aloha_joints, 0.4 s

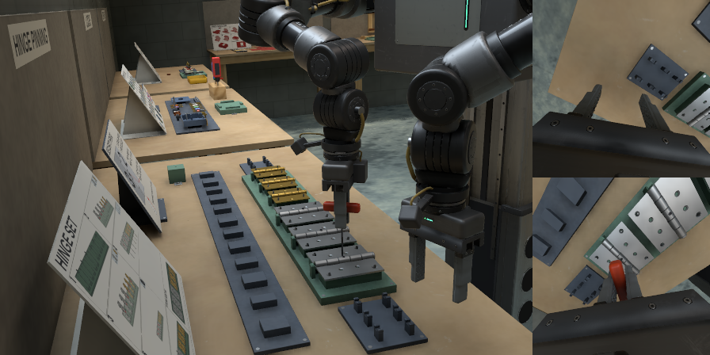R joints 85 -10 -110 86 -71 -4 59, 434 57 117, 1 0 -100, -79 -61 -1, 15. L joints 92 40 -124 107 -58 -7 -26, 466 306 104, 0 0 -100, -1 -100 0, 66. Torso joints 922. Base. Camera 1050 781 514, -51 -80 -31, -83 55 -6
[1.611, 0.694, -2.166, 1.871, -1.014, -0.127, -0.446, 0.60, 1.491, -0.178, -1.913, 1.502, -1.237, -0.063, 1.022, 0.14, 0.922, 0.000, 0.000, 0.000]

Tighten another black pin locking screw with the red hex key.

[1.611, 0.693, -2.166, 1.871, -1.015, -0.128, -0.446, 0.60, 1.500, -0.178, -1.905, 1.508, -1.245, -0.056, 1.027, 0.00, 0.922, 0.000, 0.000, 0.000]
